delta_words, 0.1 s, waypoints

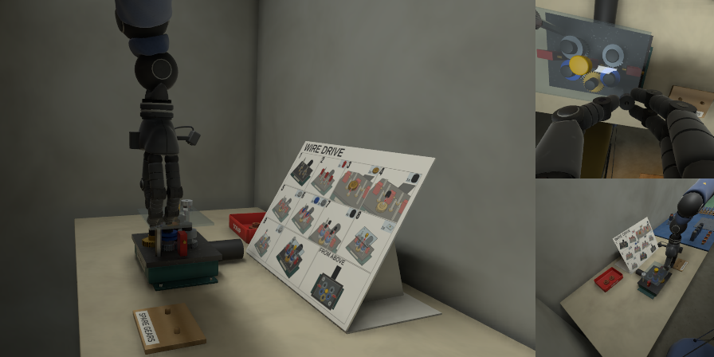R -204 188 826, 0 100 0, 52 0 -86, 14, tips 0 -19 176, 15 18 177, -15 18 178. Camera 323, 0 14 99, 100 -3 0

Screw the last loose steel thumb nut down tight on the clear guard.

R right 2 cw 35 close 14t500511495i500493497m500492496
